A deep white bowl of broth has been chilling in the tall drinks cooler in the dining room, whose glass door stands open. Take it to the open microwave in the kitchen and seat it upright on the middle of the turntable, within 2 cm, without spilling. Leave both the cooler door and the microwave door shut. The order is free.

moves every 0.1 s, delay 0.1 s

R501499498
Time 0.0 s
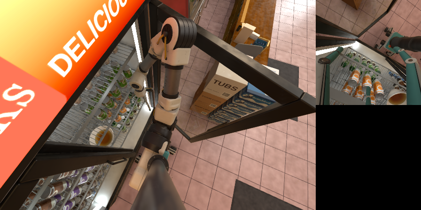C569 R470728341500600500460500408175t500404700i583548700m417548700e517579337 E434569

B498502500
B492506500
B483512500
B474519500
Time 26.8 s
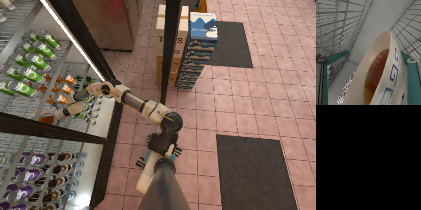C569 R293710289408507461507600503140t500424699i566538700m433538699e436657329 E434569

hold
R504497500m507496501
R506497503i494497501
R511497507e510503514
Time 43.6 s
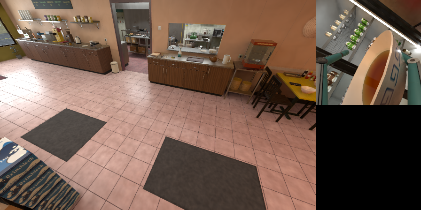C538 R385710106426506433504600504140t500424699i566539700m434538700e373683212 E357538

B492500501
Ri493495501 B493499501
B495499500
B497500500
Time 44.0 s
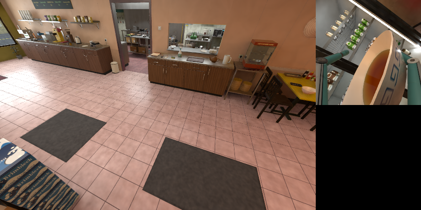C538 R384710106426506433504600504139t500424699i566539699m434538699e373683212 E357538

B498500500
hold
B499500500
B498500501
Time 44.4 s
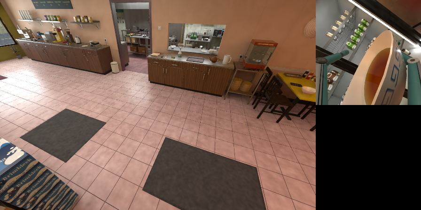C538 R385710106426506433504600504139t500424699i566538699m434538699e374683213 E357538

B496500501
Rm507496501 B495499501
B494499500
B493499501
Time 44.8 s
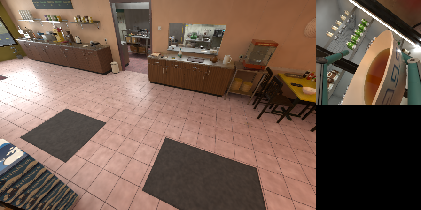C538 R385710106426506433504600504139t500424699i566538699m434538699e373683213 E357538

Ri494495502 B492500501
B491499501
B490499501
B489499501
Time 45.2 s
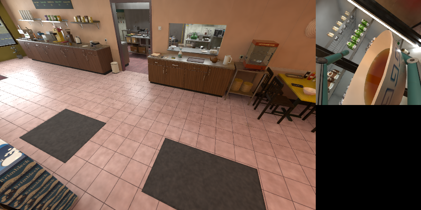C538 R385710106426506433504600504139t500424699i566538700m434538699e373683212 E357538

B489499501
Rm506496502 B490499501
B490499502
Ri493496501 B490499502
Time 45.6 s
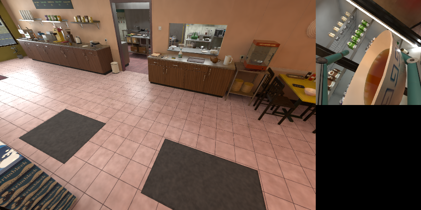C538 R385710106426506433504600504140t500424699i566537700m434539699e373683212 E357538

B491499501
Rm507495501 B492500501
Ri494497501 B492500501
Rm508495501 B493499501
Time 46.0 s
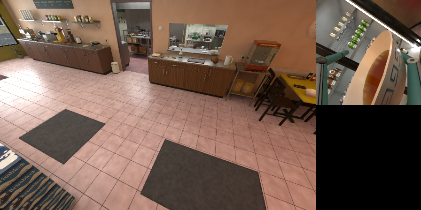C538 R385710106426506433504600504139t500424699i566538700m434538699e374683212 E357538

B494499500
Ri494496501 B496500500
B497500500
hold
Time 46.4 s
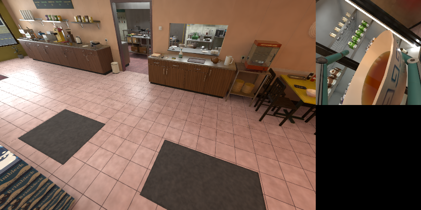C538 R385710106426506433504600504139t500424699i566538699m434538699e374683212 E357538

hold
B499500501
B497500501
B496500501
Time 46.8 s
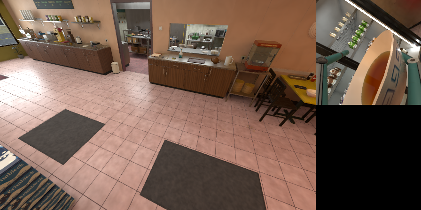C538 R385710106426506433504600504139t500424699i566538699m434538699e374683213 E357538

B495499500
Rm506495501 B494499500
Rm506495502 B492499501
B491499501
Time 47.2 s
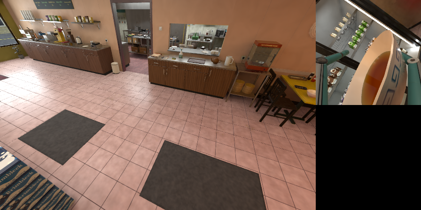C538 R385710106426506433504600504139t500424699i566538699m434538699e374683212 E357538

B491499501
B490500501
B490500502
B490499502
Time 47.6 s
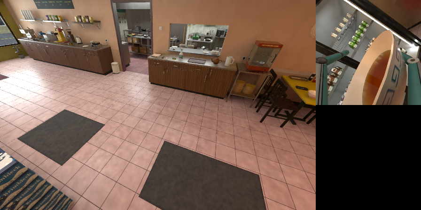C538 R385710106426506433504600504139t500424699i566538699m434538700e374683212 E357538

B490499501
Ri494495502 B489499501
B490499501
B490499501
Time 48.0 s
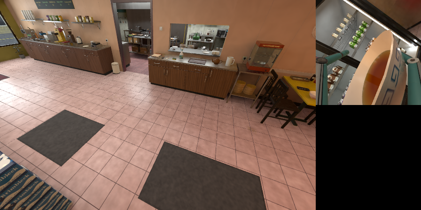C538 R385710106426506433504600504140t500424699i566538699m434538700e373683212 E357538

Rm507496501 B491499501
B492499501
B493499501
B494500501
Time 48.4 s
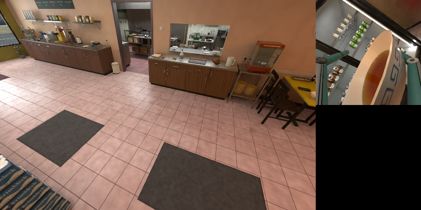C538 R385710106426506433504600504139t500424699i566538700m434538700e373683212 E357538

B495500501
B496500500
Ri493496501
hold
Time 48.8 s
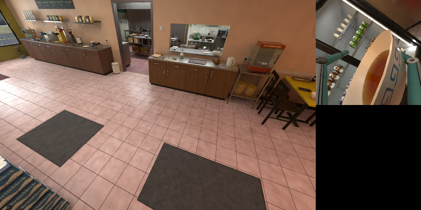C538 R385710106426506433504600504139t500424699i566538700m434538700e374683212 E357538

B499500501
B498499501
Rm507495501 B497499500
Ri494496501 B495499500
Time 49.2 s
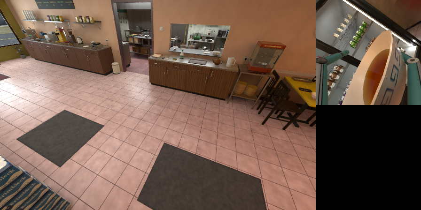C538 R384710106426506433504600504139t500424699i566538699m434538700e373683213 E357538

B493500501
B492500501
B492500501
Rm506496501 B491499501
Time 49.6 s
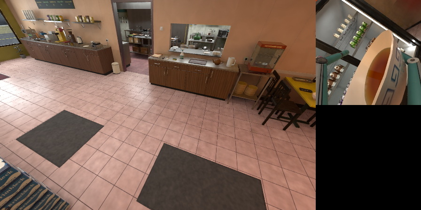C538 R385710106426506433504600504139t500424699i566538699m434538699e373683212 E357538

B490499501
B490499501
B490499502
B490499502
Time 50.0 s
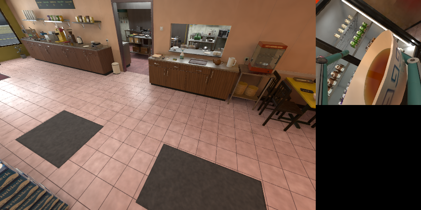C538 R385710106426506433504600504139t500424699i566538699m434538699e373683212 E357538

B490499501
B490499501
Ri494497501m506496501 B491499501
B492499501
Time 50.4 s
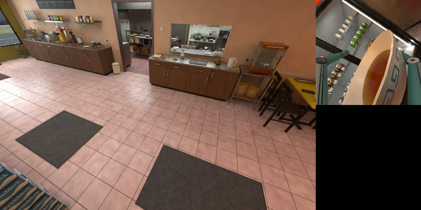C538 R385710106426506433504600504139t500424699i566538699m434538699e373683212 E357538

B493500501
B494500501
Rm507496501 B496500500
B497499500
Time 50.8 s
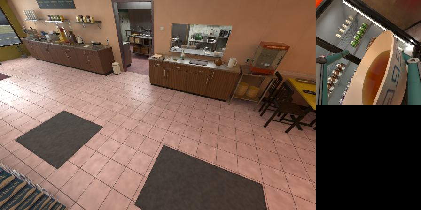C538 R385710106426506433504600504139t500424699i566539699m434538699e373683212 E357538

Ri495495501
Ri495495502
Rm506496502
hold
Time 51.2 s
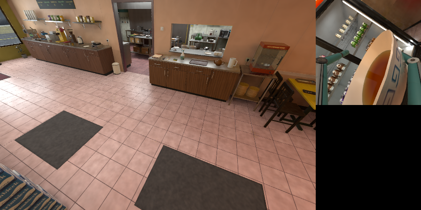C538 R385710106426506433504600504139t500424699i566538699m435538699e374683213 E357538

B499500500
hold
Ri494496501 B498500501
B498500501
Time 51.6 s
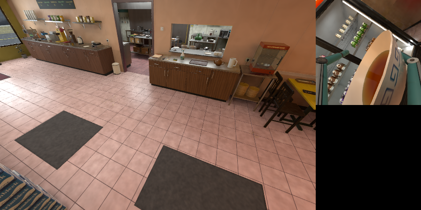C538 R385710106426506433504600504140t500424699i566538700m434539700e374683213 E357538

B497500500
Ri494496501 B497500500
Rm507495501 B497500500
B497500500
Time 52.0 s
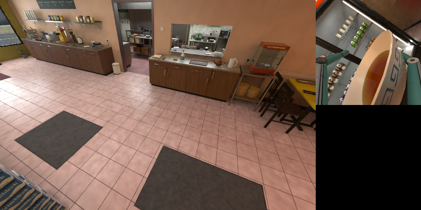C538 R385710106426506433504600504140t500424699i566538699m434539700e374683212 E357538

B497500501
Rm506495501 B497499501
B496499500
B495500500
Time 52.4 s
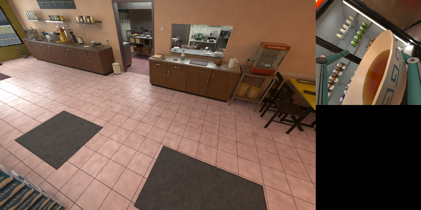C538 R385710106426506433504600504139t500424699i566538699m434538699e373683213 E357538

B495500501
B495500501
B495499501
B495499500
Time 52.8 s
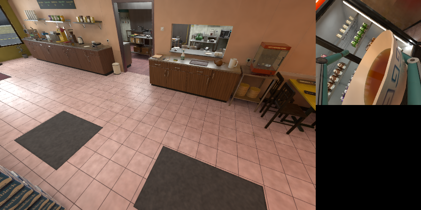C538 R385710106426506433504600504139t500424699i566538699m434538699e374683213 E357538

B495499500
Rm506496501 B494500501
B493500501
B493500501
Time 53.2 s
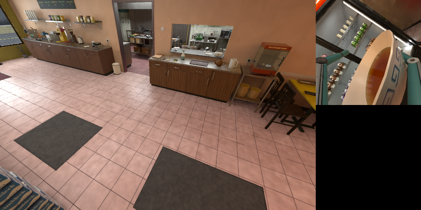C538 R385710106426506433504600504139t500424699i566538699m434538699e374683212 E357538

B493499501
B493499501
B493499501
Rm506496502 B493499501
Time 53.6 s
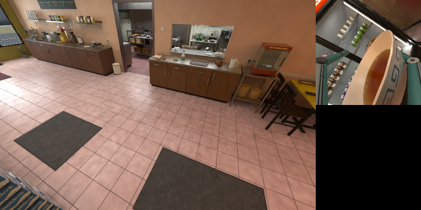C538 R385710106426506433504600504139t500424699i566538699m434538699e373683212 E357538

B492499501
B491500501
B491500501
B490499500
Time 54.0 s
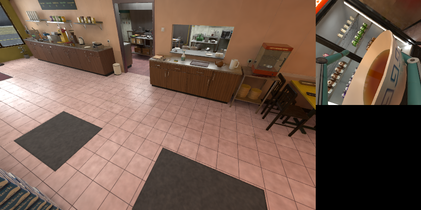C538 R384710107426506433504600504140t500424699i566538699m434538700e372684215 E357538

B489498500
Rm507496501 B489498500
B490499501
B491499501
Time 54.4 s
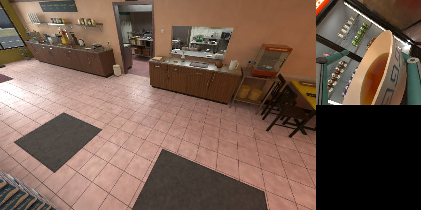C537 R383710110426506433504600504139t500424699i566538699m434539700e370684219 E357538

Ri494496502 B491500502
B491500502
B490500502
Rm506495501 B490500502
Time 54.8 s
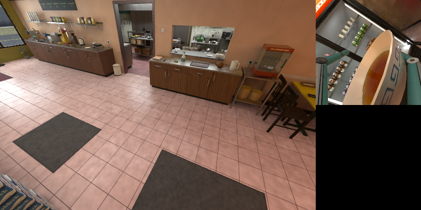C538 R384710109426506433504600504140t500424699i566538700m434539700e372684217 E357538

Ri493496501 B489499502
B489499501
B489498501
B488498502
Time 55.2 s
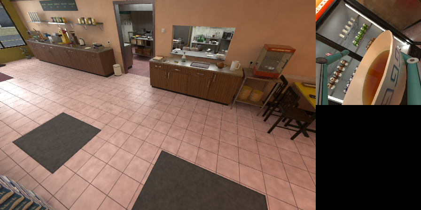C538 R384710109426506433504600504139t500424699i565538700m434538699e372684217 E357538

B488499502
B488499501
B488499501
B486499503
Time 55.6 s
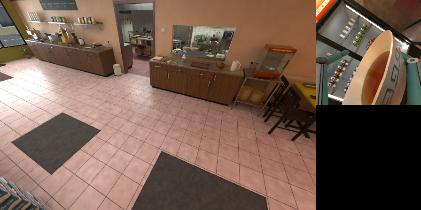C538 R385710109426506433504600504139t500424699i565538700m434538699e373684217 E357538

B486499503
Ri495496501m507496501 B486499502
B486499502
B486499501
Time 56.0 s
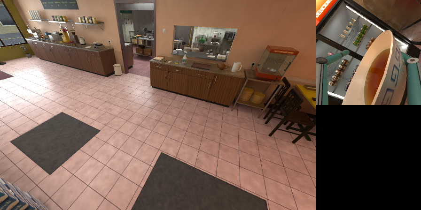C538 R388710110426506433504600504139t500424699i566538699m434538699e376684216 E357538

B487498501
B487498501
B486499502
B486499502
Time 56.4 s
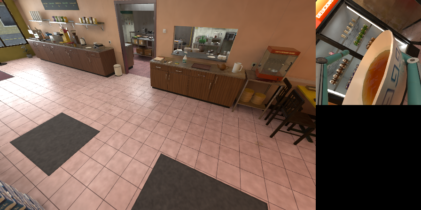C538 R387710110426506433504600504139t500424699i566538699m434538699e376684216 E357538

B486499501
B486499501
B485499502
Rm506495502 B485498502
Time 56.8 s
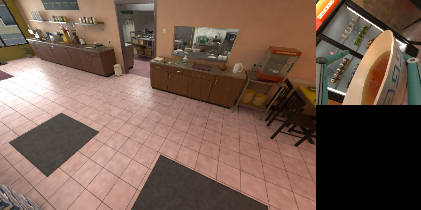C538 R387710110426506433504600504139t500424699i566538699m434538699e376684216 E357538

B485498502
B484499502
B484499502
B484499502
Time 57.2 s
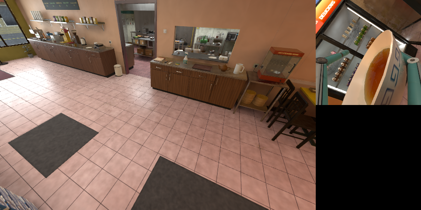C538 R387710110426506433505600504139t500424699i566538699m434538700e376684216 E357538

B484498502
B484498502
B484499502
B484499502
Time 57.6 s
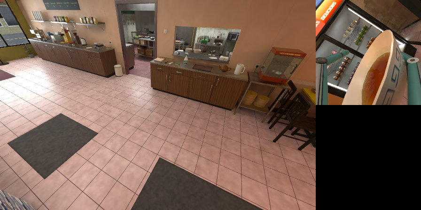C538 R387710110426506433504600504139t500424699i566538699m434538700e376684216 E357538

B484499502
B484498502
Rm507496501 B483498502
B483498502
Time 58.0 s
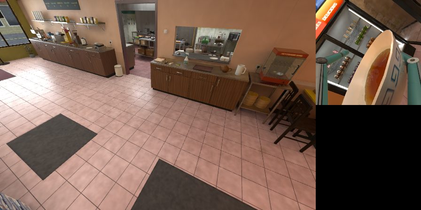C538 R387710110426506433504600504139t500424699i566538699m434538700e376684216 E357538

B483499502
Rm506496501 B483499502
B483499502
B483498502
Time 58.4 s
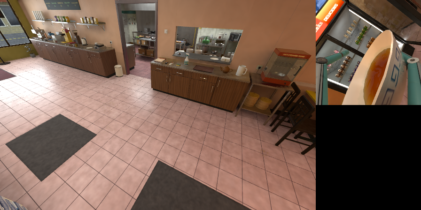C538 R387710110426506433504600504139t500424699i566538699m434538700e376684216 E357538

B483498502
B482498502
B482499502
B482499503
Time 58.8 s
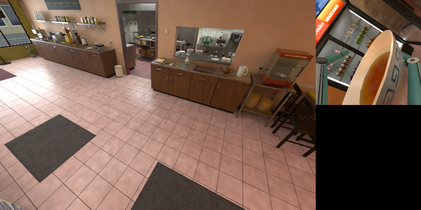C538 R387710110426506433504600504139t500424699i566538699m434538699e376684216 E357538

Ri494496502 B483498503
B483498502
B482498502
Ri493496501m506495501 B482499502
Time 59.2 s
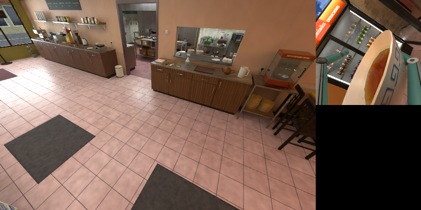C538 R387710110426506433504600504140t500424699i566538700m434538699e376684216 E357538

B482499502
B482499502
B482498502
B482498502
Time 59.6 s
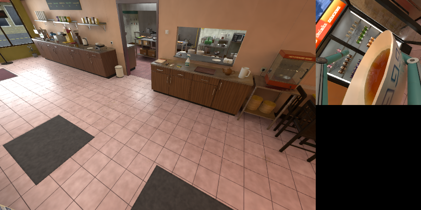C538 R387710110426506433504600504139t500424699i565538700m434538699e376684216 E357538

B482498503
B482498503
B482498502
Ri495496501 B482499502
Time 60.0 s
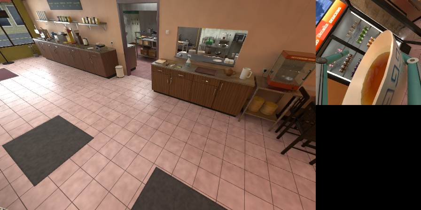C538 R387710110426506433504600504139t500424699i565538700m434538699e376684216 E357538

Rm507496501 B482499502
B482498502
B482498502
B482498502
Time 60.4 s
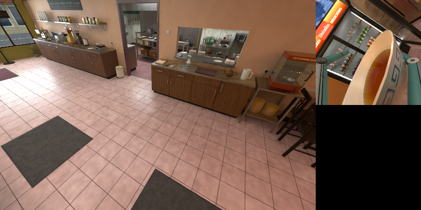C538 R387710110426506433504600504139t500424699i566538699m434538699e376684216 E357538

B481499502
B480499502
B480499502
B481498503
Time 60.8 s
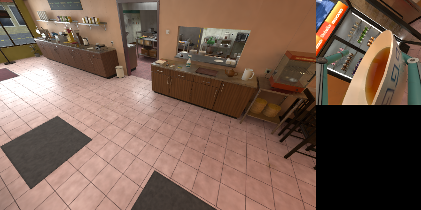C538 R386709109426506433504600504139t500424699i566538699m434538699e373684215 E357538

B482498503
Rm506496502 B482497502
B482497502
Rm506496502 B482498502
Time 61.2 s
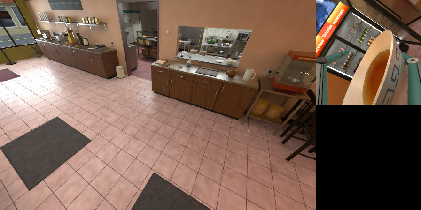C538 R384710107426506433504600504139t500424699i566538699m434538699e371684213 E357538

B483499502
B483500502
Rm506495501 B483500503
B483499503
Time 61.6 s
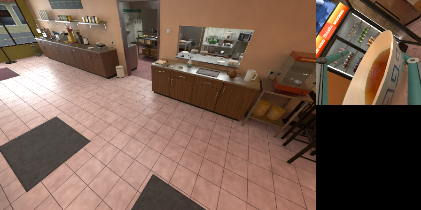C538 R385710106426506433504600504140t500424699i566538699m434539700e373685212 E357538

B483498502
B483498502
B482498502
B482498502
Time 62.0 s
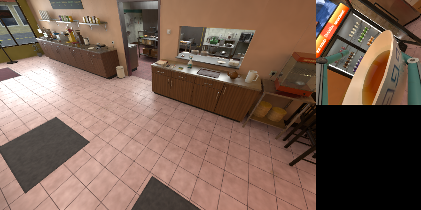C538 R385710106426506433504600504139t500424699i566538699m434538700e373685212 E357538

B483498502
B483499502
B483499502
B483499502
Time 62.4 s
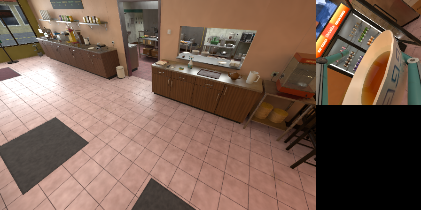C538 R385710106426506433504600504139t500424699i566538699m434538700e374685212 E357538

B483498502
B483498502
B483498502
B484499502
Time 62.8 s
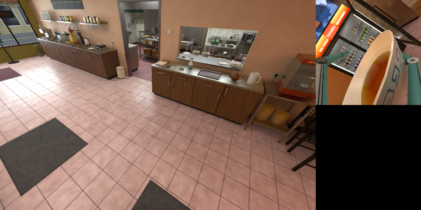C538 R385710106426506433504600504139t500424699i566538699m434538700e373685212 E357538

B484499502
B484498502
Ri495495502 B483498502
B484499502
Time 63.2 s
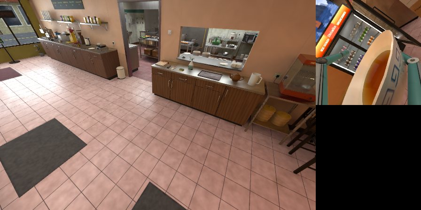C538 R385710106426506433504600504139t500424699i566538699m434538700e373685212 E357538

B484499502
Ri494496501 B484498502
B484498502
B485499502
